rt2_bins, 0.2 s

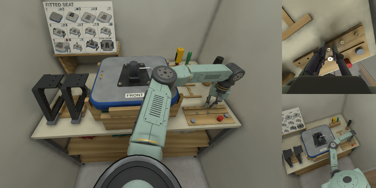R 646 -465 759, 0 -1 -100, -52 -86 1, 20. Base. Head -4 47. Camera 235 -5 1329, 68 -5 -73, -7 -100 0

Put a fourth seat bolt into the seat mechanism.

0 128 128 128 128 127 128 239 128 128 128 128 128
